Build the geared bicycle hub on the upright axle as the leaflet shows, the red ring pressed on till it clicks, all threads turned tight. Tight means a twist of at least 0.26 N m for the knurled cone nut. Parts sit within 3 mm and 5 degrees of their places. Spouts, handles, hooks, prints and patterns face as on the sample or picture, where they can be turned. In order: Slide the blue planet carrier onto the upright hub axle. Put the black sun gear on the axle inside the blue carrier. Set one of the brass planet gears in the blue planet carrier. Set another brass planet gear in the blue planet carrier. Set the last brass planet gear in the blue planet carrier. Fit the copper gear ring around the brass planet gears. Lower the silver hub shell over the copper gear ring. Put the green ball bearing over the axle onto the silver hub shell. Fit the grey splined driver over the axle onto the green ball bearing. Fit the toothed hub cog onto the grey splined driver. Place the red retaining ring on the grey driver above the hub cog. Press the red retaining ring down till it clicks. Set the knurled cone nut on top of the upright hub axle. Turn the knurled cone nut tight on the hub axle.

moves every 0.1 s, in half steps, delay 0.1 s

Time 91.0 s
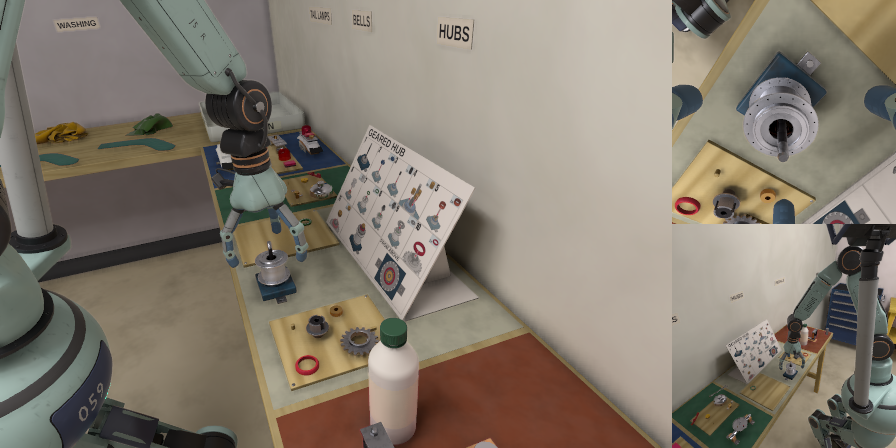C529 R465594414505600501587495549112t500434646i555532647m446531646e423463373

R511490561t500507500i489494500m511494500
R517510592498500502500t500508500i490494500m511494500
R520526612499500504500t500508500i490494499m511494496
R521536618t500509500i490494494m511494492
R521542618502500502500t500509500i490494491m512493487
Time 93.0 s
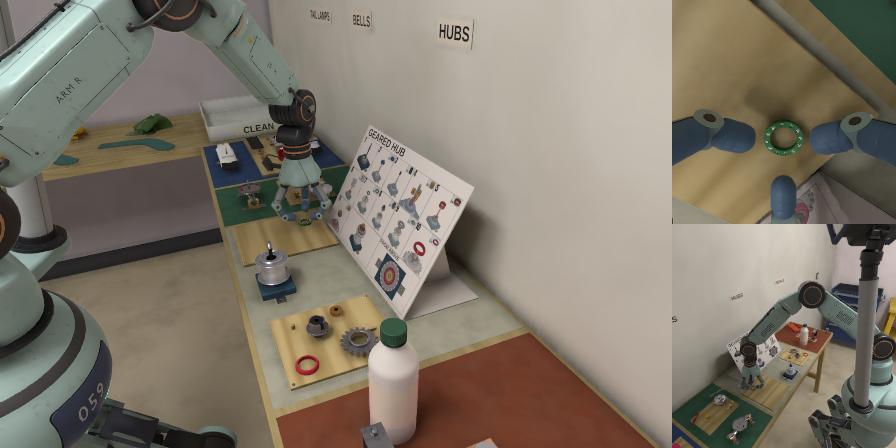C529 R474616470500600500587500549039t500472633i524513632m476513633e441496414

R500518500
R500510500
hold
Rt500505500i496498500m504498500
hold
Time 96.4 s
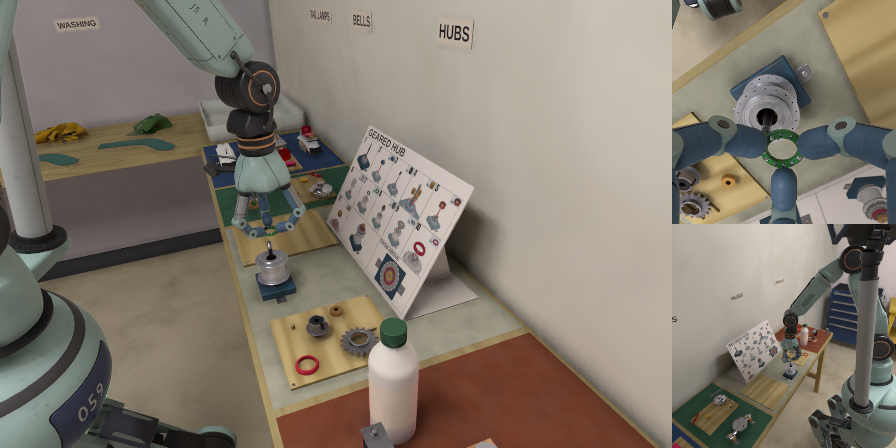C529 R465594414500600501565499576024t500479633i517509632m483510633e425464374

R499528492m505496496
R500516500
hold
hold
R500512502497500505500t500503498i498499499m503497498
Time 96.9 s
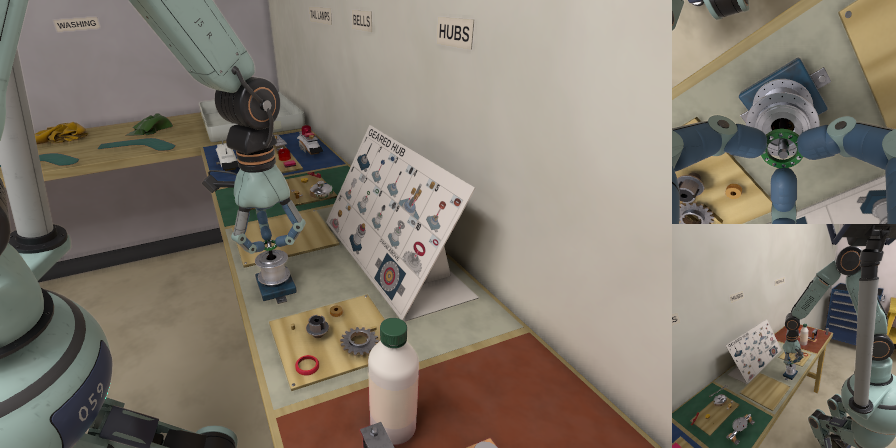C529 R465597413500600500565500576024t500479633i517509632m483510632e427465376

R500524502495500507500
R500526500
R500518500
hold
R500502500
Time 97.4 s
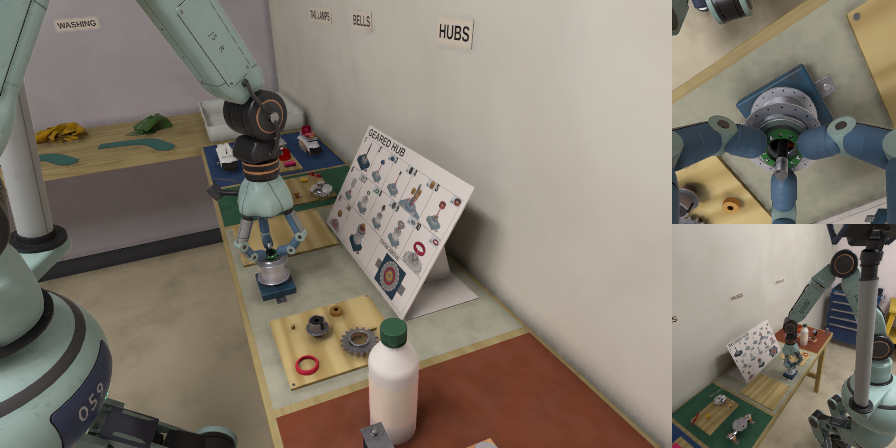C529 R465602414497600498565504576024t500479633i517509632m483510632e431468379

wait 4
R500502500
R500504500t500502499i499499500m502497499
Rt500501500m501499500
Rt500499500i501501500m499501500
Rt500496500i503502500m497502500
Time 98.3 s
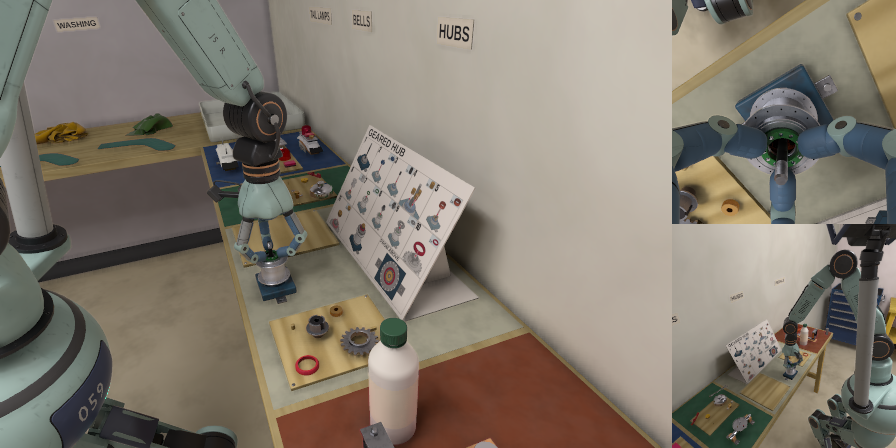C529 R465603414497600498565504576024t500479633i517509632m483509633e431469379

Rm497503500
Ri503502500m497502500
Ri502502500
hold
hold
hold
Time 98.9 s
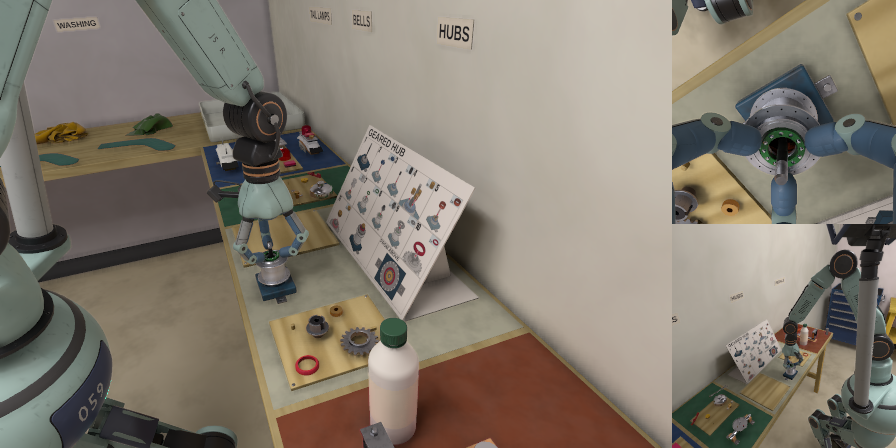C529 R465603414497600498565504576033t500475633i521512632m479512633e431469379

R500480500
R500458498500498500500t500498500i502501500m497502500
R504446489500494500500
R515448478500490500500i502501500m498501500
R533468451502482500500
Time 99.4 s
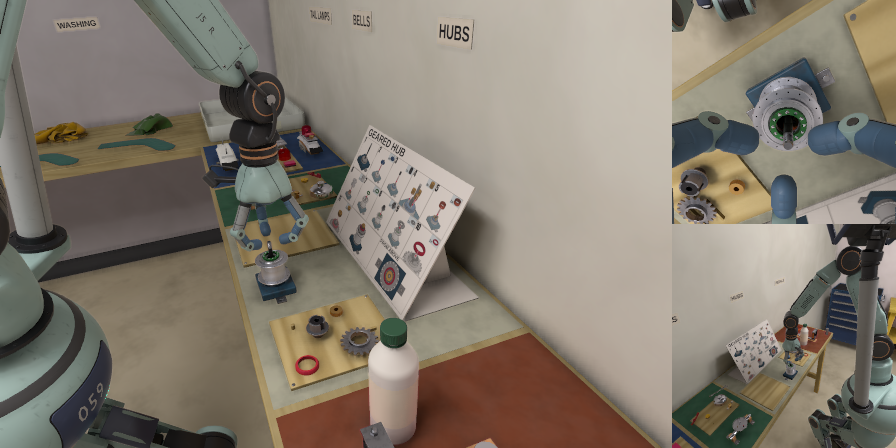C529 R467592410497600498561503580037t500473633i523513633m477513633e425464374

R547496422502474500500
R557518407502466498500
R559534405501464496500
R555546409501466496500
R551550418500472498500
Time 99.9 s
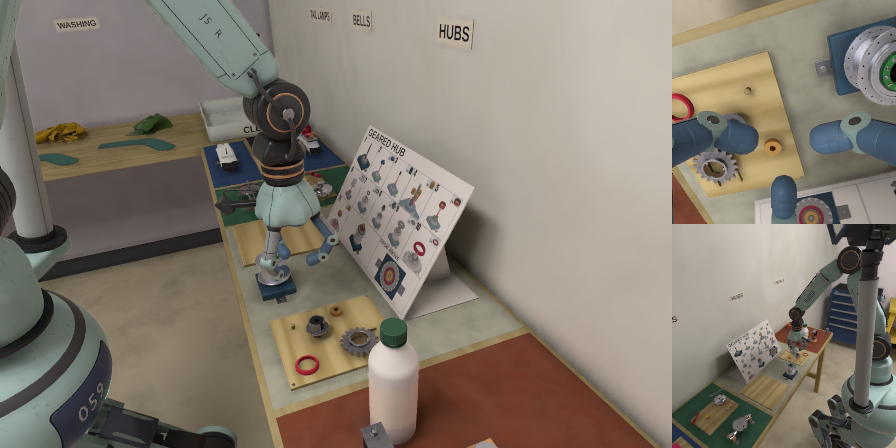C529 R481598388499600501537500593038t500473633i523513633m477513633e431466367

R536544442500482498500
R520534469500492498500
R508518487
R503506495
hold
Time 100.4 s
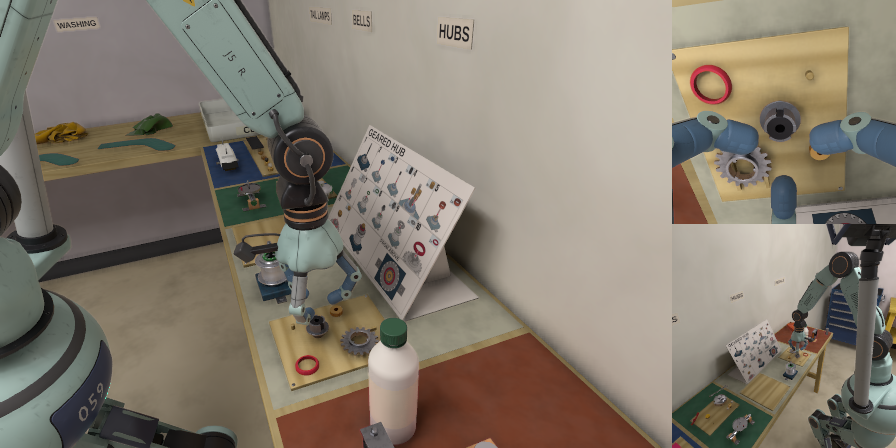C529 R487605379500600501528500596038t500473633i523513633m477513633e438471366

hold
R498514498500498500500
R498530498
R500538498500498500500
R500538498
R500530498
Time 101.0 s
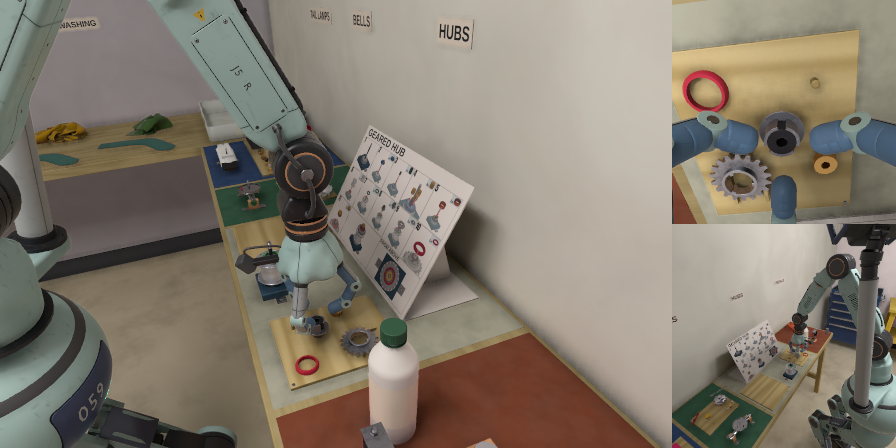C529 R486611379500600501527500596038t500473633i523513633m477513633e443475366

R500520500
R500510500
hold
R500500500
Rt500506500i496498500m504498500
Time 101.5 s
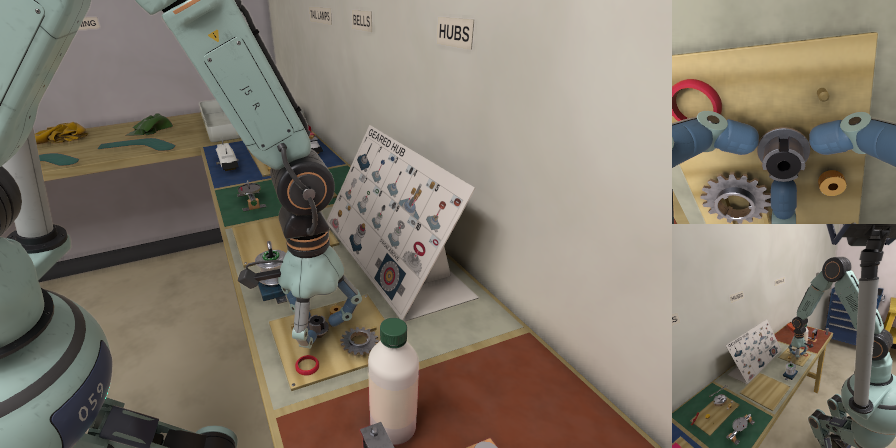C529 R486615379500600500527500596038t500473633i523513633m477513633e445476367

hold
Rt500505500i496498500m504498500
Rt500498500i496498500m504497500
Ri498499500m500499500
Rt500502498i496498497m504498497
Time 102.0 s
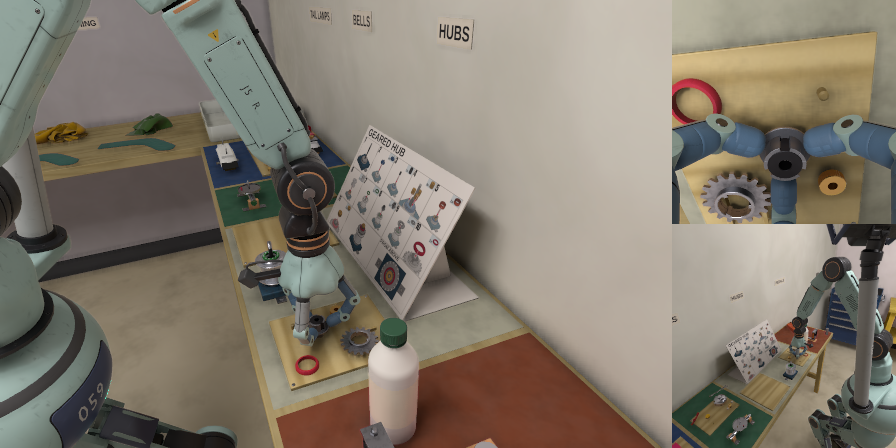C529 R486615379500600501527500596029t500476633i519511633m480511633e445476367

Rt500506497i493496495m508496495
Rt500508496i490494493m511494493
Ri493496496m507496496
Rt500504498i495497498m504498498
hold
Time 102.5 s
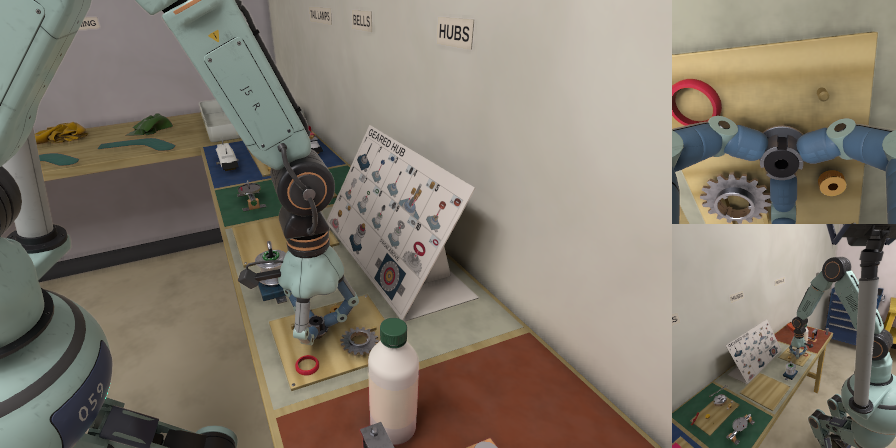C529 R486615379500600500527500596021t500480631i516509630m485509630e445476367

Rm505497498
Rt500504498
Rt500505498i494496497
Rm506497497
Ri494496496m506496496
hold
Rt500505497i493495496
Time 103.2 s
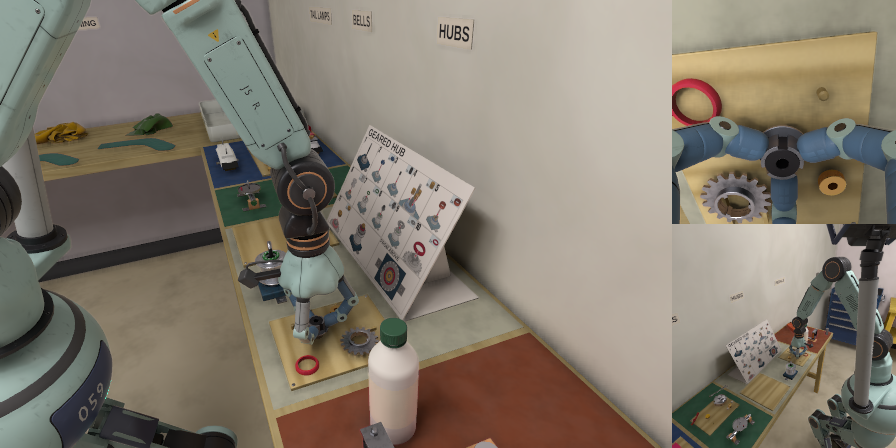C529 R486615379500600500527500596021t500480632i515509631m485509631e445476367

hold
Rm507496496
hold
Rt500506497i493495495
R500498500
R500486500i492495495
R499472504500498500500m508495495
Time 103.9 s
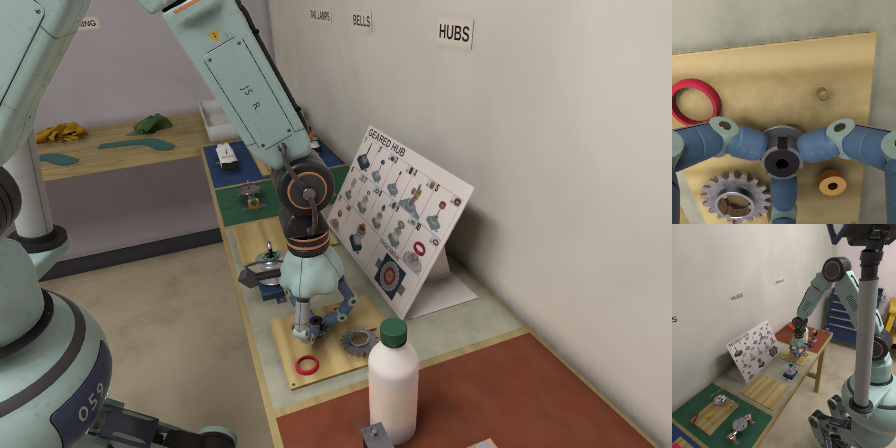C529 R486615379500600500527500596021t500480632i515509631m485509631e445475367

R488452518500490500500
R479434535500478500500
R466428556500464500500
R456432573500452500500
R450442584500446500500
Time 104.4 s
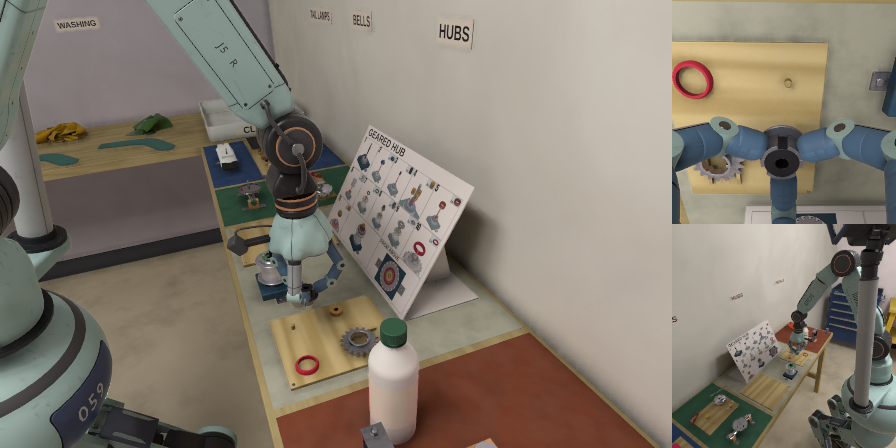C529 R480599388500600500507500600021t500480632i515509631m485509631e430466368

R448450588500446500500
R448460586500452500500
R451470580502460502500
R464486560502476502500
R479500537
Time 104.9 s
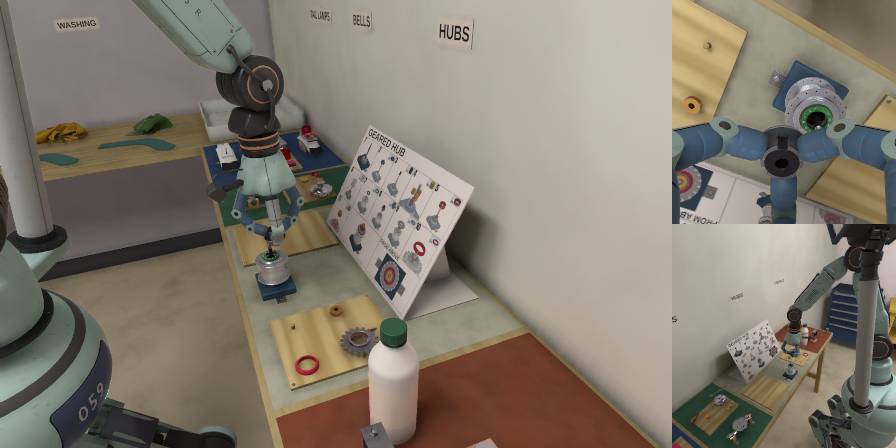C529 R466588411501600500463500593021t500480632i515509631m485509631e421462371

R489504520500498502500
hold
hold
R502500498502500500500
hold
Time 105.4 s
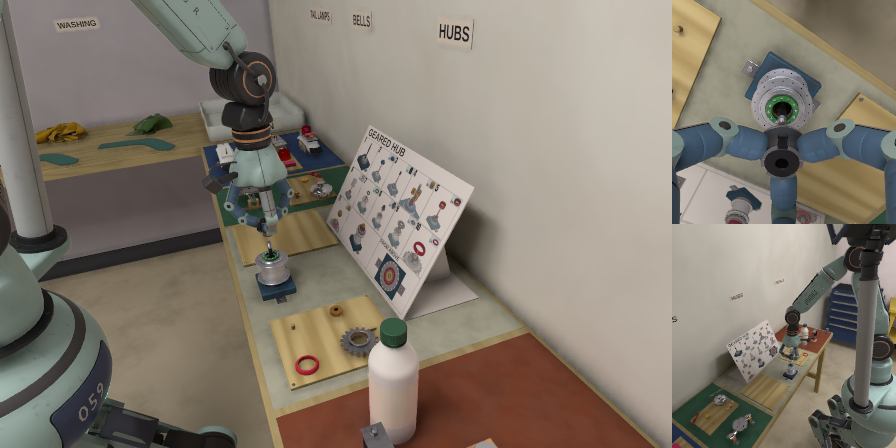C529 R465589414500600500462500593021t500480632i515509631m485509631e421462372

R500500500
hold
R500508500500498500500
R500516500i493494494
R498518500500498500500
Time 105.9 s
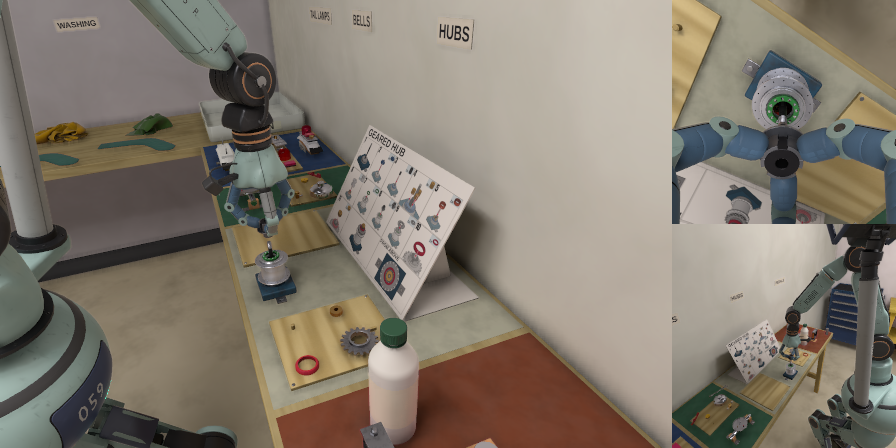C529 R465590414500600501461499592021t500480632i515509631m485509631e423463373

R500514502
R500512502
R500512500
Rt500507496i492495495m507496496
hold
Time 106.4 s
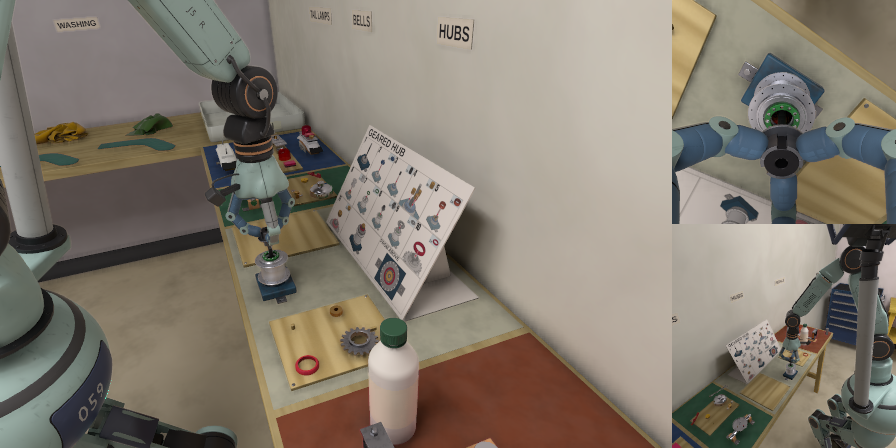C529 R465594414500600501461499592021t500480632i516509631m485509631e425464374

hold
R500520500498500502500
R500540500
R500540502
R500528500502500498500t500505497i494496496m505497497
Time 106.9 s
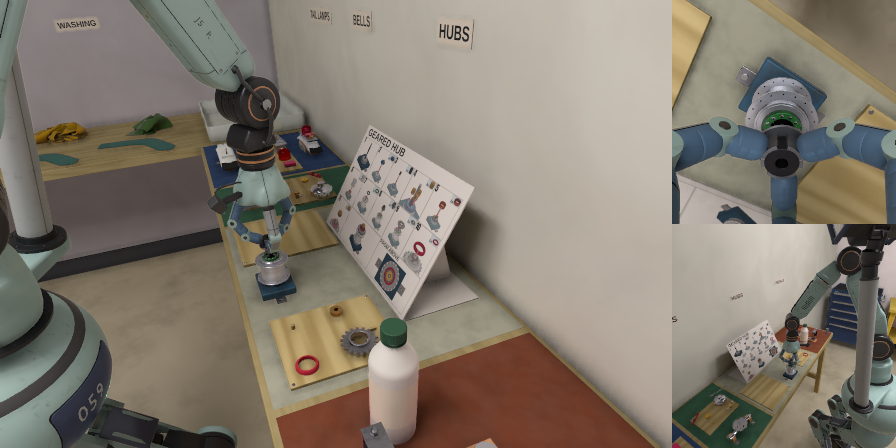C529 R465600414499600500461500592021t500480631i516509631m485509631e429467377

R500516500t500502499i498499499m502499499
Rt500499501i500501501m499501501
Rt500497501i502502501m497502501
Rt500495501i504503501m495503502
hold
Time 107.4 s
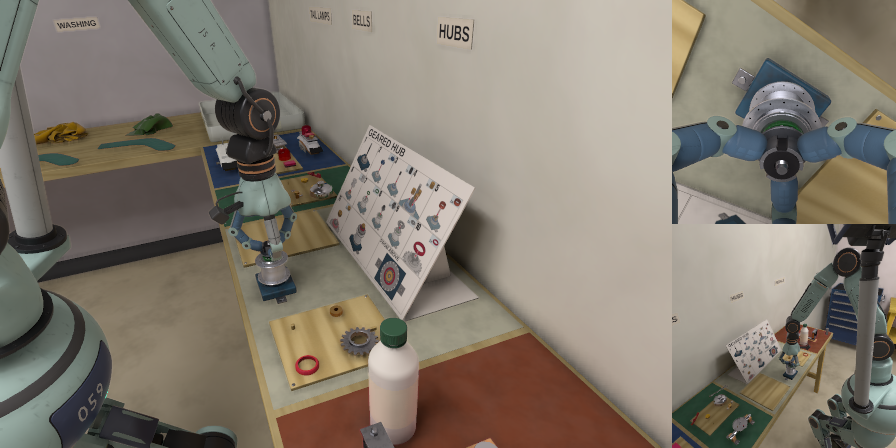C529 R465601414500600501461499592023t500478630i517509630m484509629e429467377

Rt500496502
Ri503502503m495502503
Rt500496503i504503503m495503504
Rm494503504
R500508500t500496503
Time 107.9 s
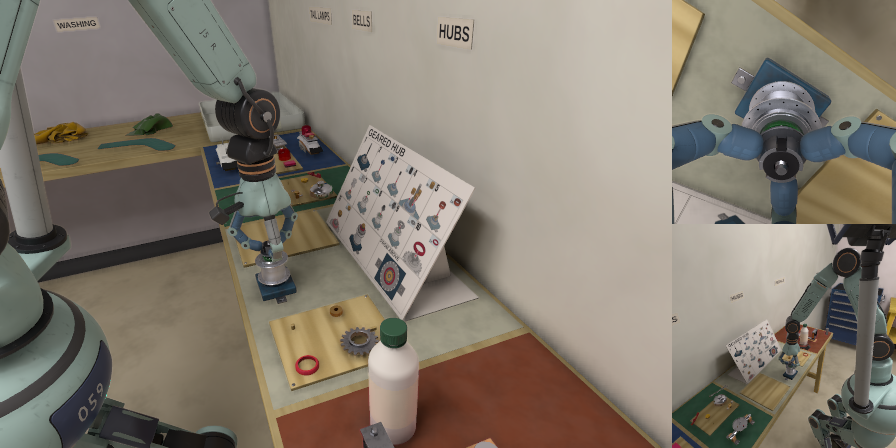C529 R465601414500600501461499592027t500476630i519510629m483510629e429467377

Rt500495504i504503504m494503505
Ri504503504m494503505
Ri504503504m496502503
R500504498i505503505m502499499
R497498496498500500500t500495505m503499498
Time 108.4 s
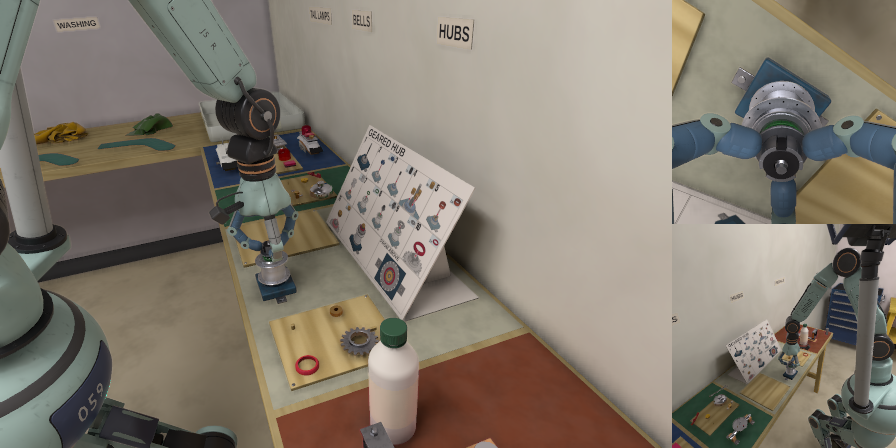C529 R465601414500600501461499592033t500475630i519511630m477513634e429467377

R497496496t500503503i499500503m505497499
R498496498t500507499i497498501m504498500
Rt500508498i495497499m504498500
Rt500502499i495497499m500501500
Rt500501498i498499498m503498498
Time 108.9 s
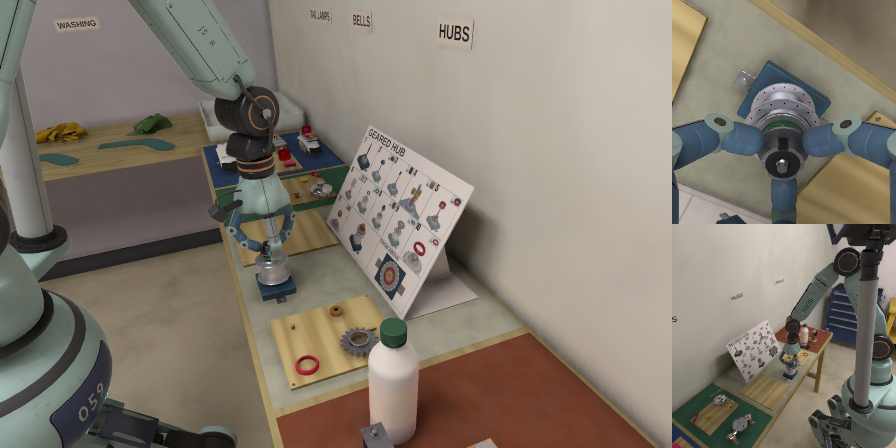C529 R464600413500600500461500592029t500477634i519511633m481511633e428467377

Rt500504497i494496496m507496496
Rt500506496i492495494m509494494
hold
hold
hold
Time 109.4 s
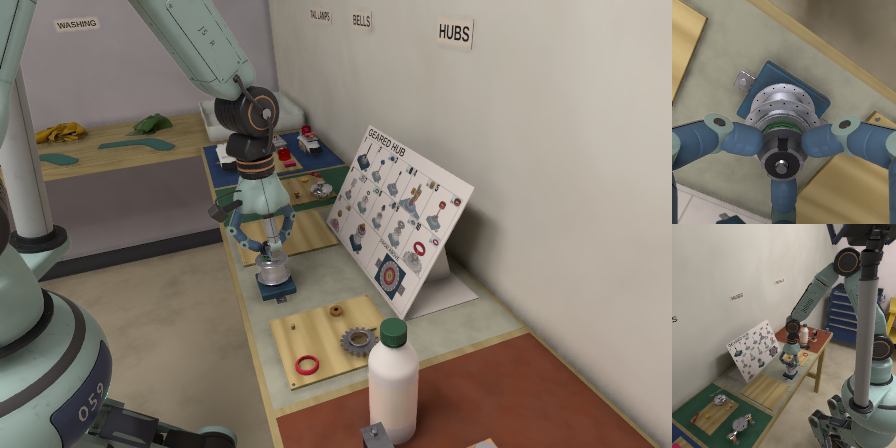C529 R464600413500600500461500592029t500477633i518511633m480511633e428467377

R500498500
R500496500
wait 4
R500498500
hold
hold
hold
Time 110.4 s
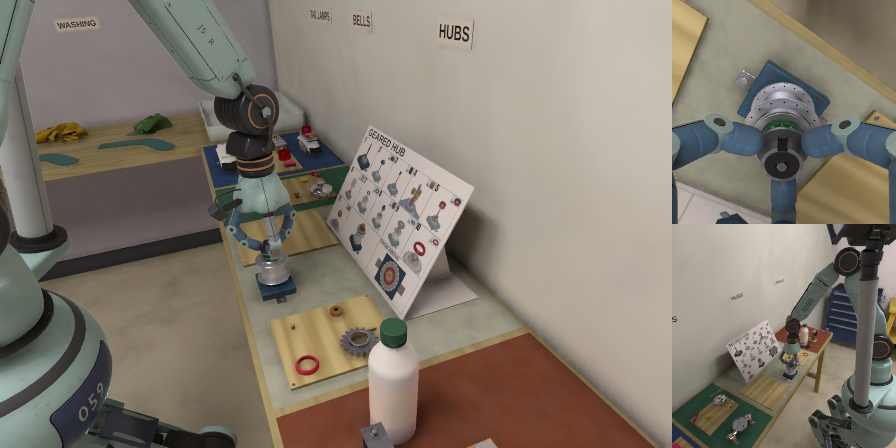C529 R464600414500600500461500592029t500477633i518511633m480511633e428466377

R500502500
R502504500
hold
R500502500
hold
R502502500
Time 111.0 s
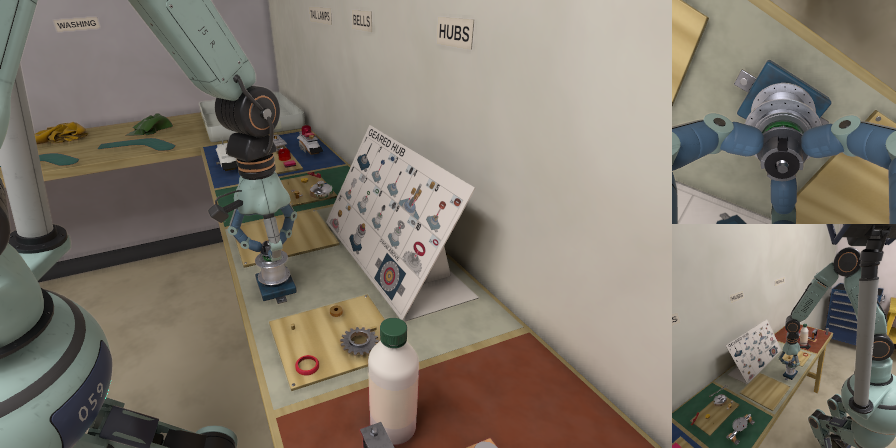C529 R464601413500600500461500592029t500476633i519511633m480511633e429467377

R502500502
R500500502i491495495m510494494
Rt500508496i490494494m511494493
R498500500i489494493m512493492
R500498498t500509495i488494492
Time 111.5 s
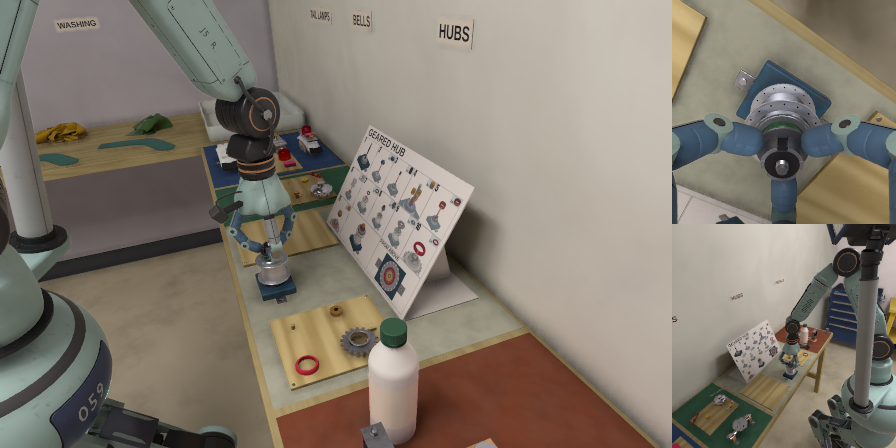C529 R464601414500600500461500592029t500476633i519510633m481511633e429467377

Rt500508496i490495494m511494494
R500500500t500506497i491496495m509495495
R500502500m509494494
R500502500
R500502500i492495495
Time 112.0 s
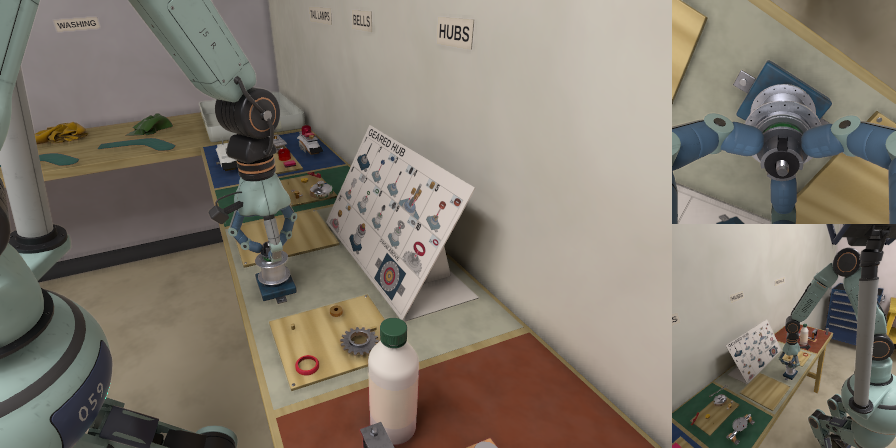C529 R464601414500600500461500592029t500477633i518511633m480511633e429467377

hold
hold
hold
R500502500
R500504500
R500504500
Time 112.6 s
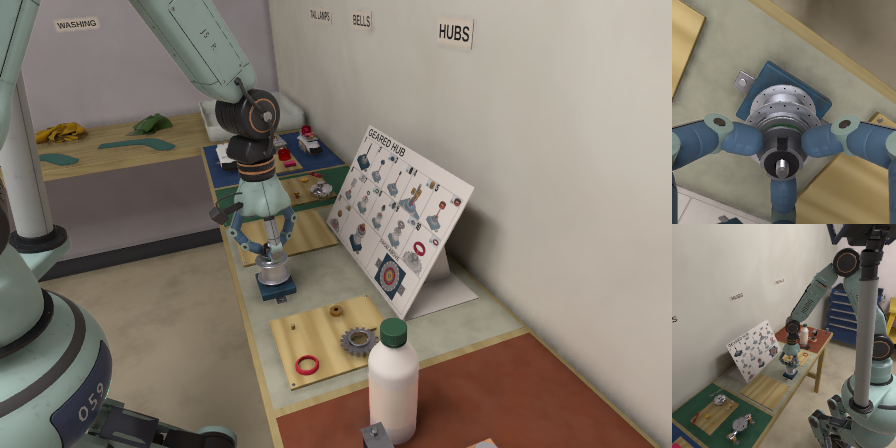C529 R464602414500600500461500592029t500476633i519510633m481511633e430467378

R500504500t500505498i494497497m507496496
Rt500502499i498499499m503499499
Rt500499500i501500500m499500500
Rt500496500i503502500m497502500
Rt500494500i505503500m495503500
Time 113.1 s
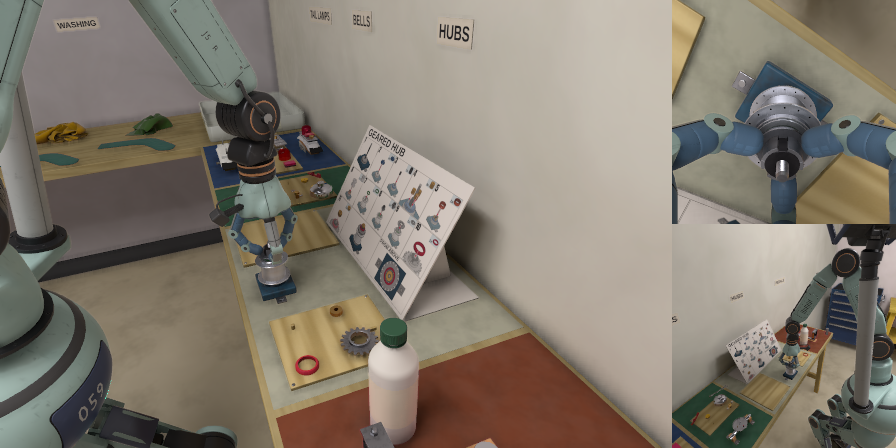C529 R464602414500600500461500592029t500476633i519511633m480511633e430468378

Rt500496500i505503500
hold
Rt500500499
Rt500501499m500500499
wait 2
R500480500
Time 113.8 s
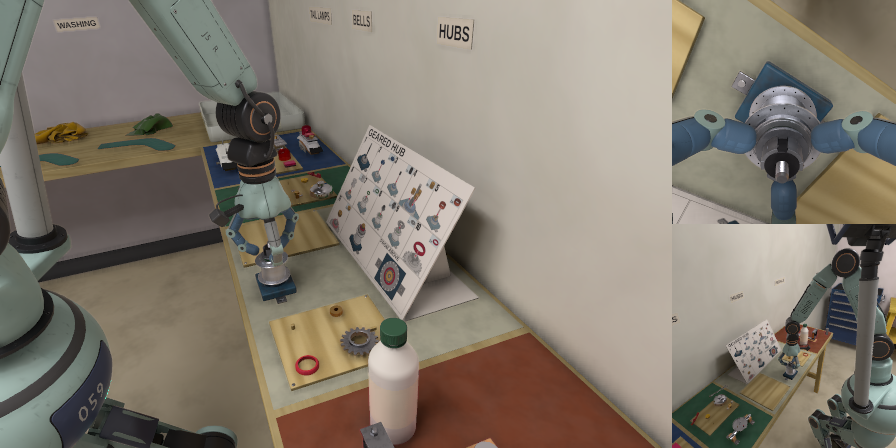C529 R464602414500600500461500592040t500472632i524514633m476514632e430468378

R502460498m499501500
R507456491500498500500
R519466479500496500500
R544482455500492500500
R565500432500488500500
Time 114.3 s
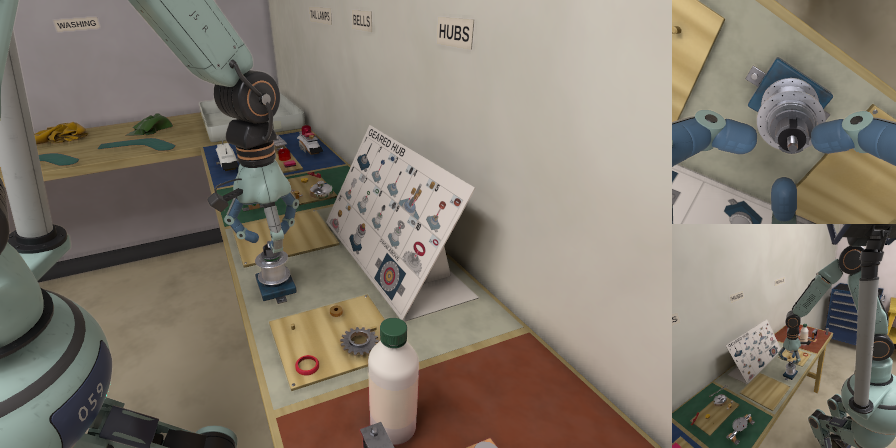C529 R468594410500600500459500591040t500472632i524514633m475514632e426464372

R575514418500484500500
R581522416498480500500
R582528413498478500500
R581532416500480500500
R577538418500482498500
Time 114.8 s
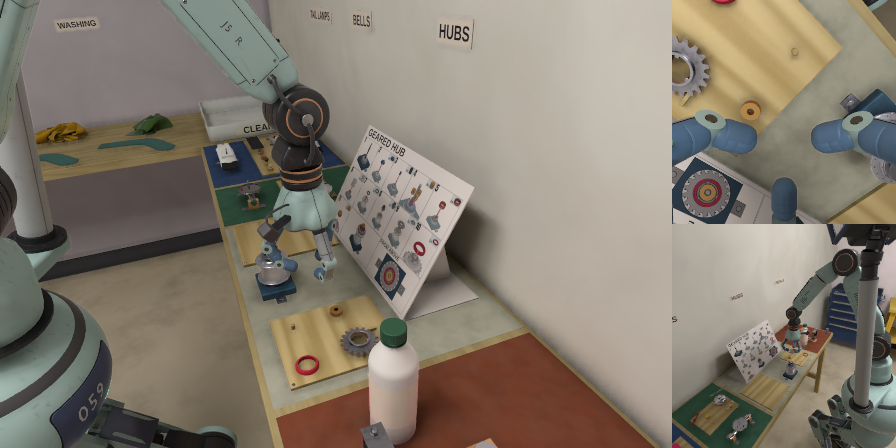C529 R489599388499600501444499583040t500472632i524514633m475514632e438470367

R570540425498486498500
R551536446498492498500
R530528467498496498500
R512516486
hold
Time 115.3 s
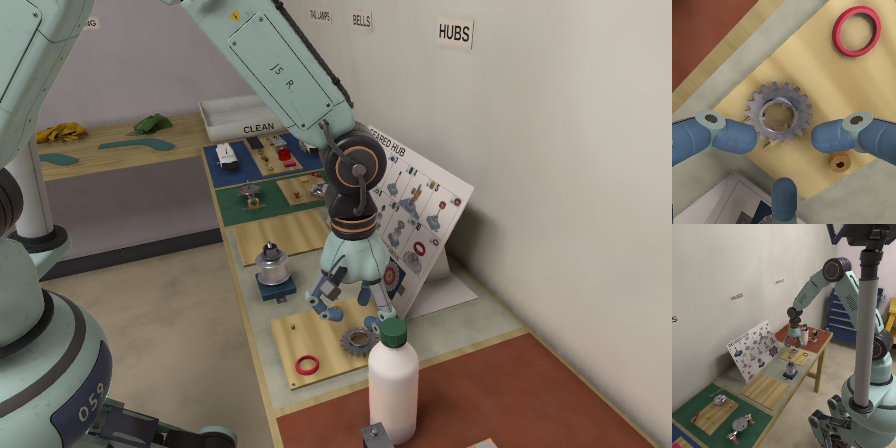C529 R503607373499600500437499577040t500472632i524514633m475514632e448478364

hold
hold
R498514500
R498528498
R498536498
